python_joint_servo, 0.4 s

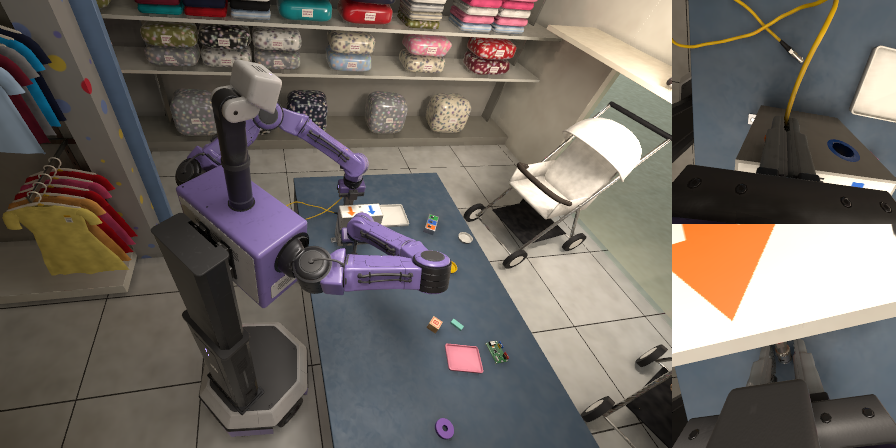R joints 106 56 52 130 -101 -51 48, 425 -125 50, 28 31 -91, 74 -67 0, 23. L joints 130 -10 42 81 -17 -68 -55, 497 -42 143, 5 5 -100, 77 -64 0, 4. Torso joints 792. Base. Camera -318 -553 1050, 57 38 -73, 64 -76 10
right.servo_j([1.855, 0.969, 0.912, 2.270, -1.754, -0.892, 0.840])
right.gripper.move(0.023)
left.servo_j([2.265, -0.172, 0.734, 1.416, -0.292, -1.192, -0.953])
left.gripper.move(0.004)
torso.move(0.792)
base.move(0.000, 0.000, 0.000)

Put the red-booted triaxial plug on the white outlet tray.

right.servo_j([1.854, 0.968, 0.912, 2.273, -1.760, -0.895, 0.855])
right.gripper.move(0.000)
left.gripper.move(0.000)
